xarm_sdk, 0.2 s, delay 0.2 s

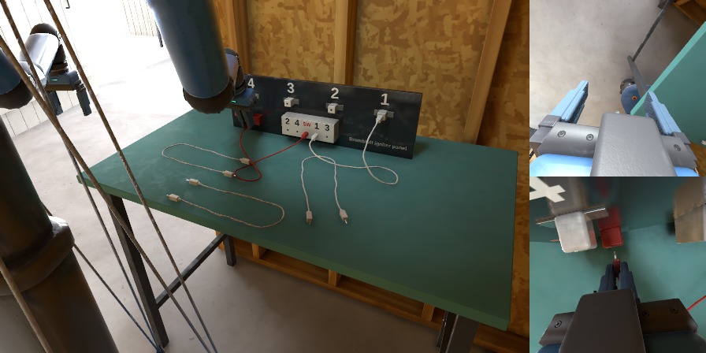R 649 -135 62, 32 -11 -94, -31 -95 0, 11. L 557 407 131, 0 0 -100, 0 -100 0, 94. Base. Camera -411 -448 546, 82 21 -53, 21 -98 -7
right.set_servo_cartesian([648.7, -135.3, 61.6, 179.8, -19.7, -18.2])
right.set_gripper_position(97)
left.set_servo_cartesian([557.2, 407.1, 131.3, -180.0, 0.0, 0.0])
left.set_gripper_position(850)
base.move(0.0, 0.0, 0.0)

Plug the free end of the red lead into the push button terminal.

right.set_servo_cartesian([654.1, -138.1, 61.8, 180.1, -20.4, -18.3])
right.set_gripper_position(0)
left.set_servo_cartesian([556.9, 407.2, 131.5, -180.0, 0.0, 0.0])
base.move(-0.1, 0.1, 0.0)
